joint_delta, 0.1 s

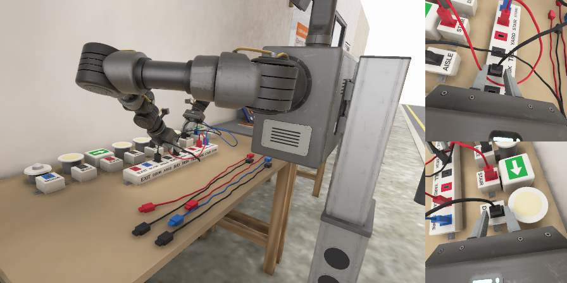R joints 90 25 -119 47 -38 56 44, 688 -216 72, -1 68 -73, 100 1 0, 34. L joints 93 27 -115 97 -25 14 74, 543 30 72, 0 -69 -73, -100 1 0, 34. Torso joints 747. Base. Camera -130 756 400, 53 -80 -28, -82 -57 7

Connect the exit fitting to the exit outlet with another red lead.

R534518496526478502498500 L535518509523472514518500
